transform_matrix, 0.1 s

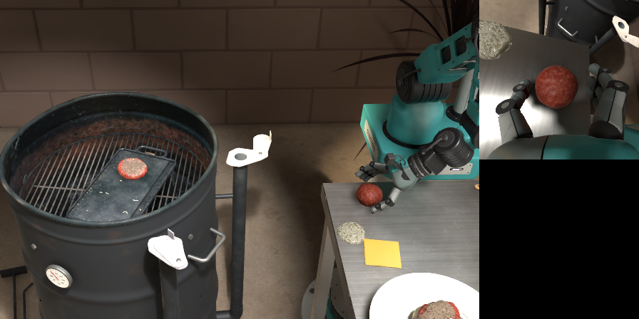R 301 -186 930, -11 -73 -67, -95 -11 28, 83, tips 0 -50 122, 19 48 123, 0 48 123, -19 48 123. Camera 1424 -590 1939, -78 6 -62, 5 100 2
matrix: 0.279 -0.954 -0.108 0.301 -0.673 -0.114 -0.731 -0.186 0.685 0.277 -0.673 0.930; gripper: 0.083; thumb: 0.000 -0.050 0.122; index: 0.019 0.048 0.123; middle: 0.000 0.048 0.123; ring: -0.019 0.048 0.123

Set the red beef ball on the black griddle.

matrix: 0.278 -0.954 -0.108 0.301 -0.673 -0.114 -0.731 -0.186 0.685 0.276 -0.674 0.930
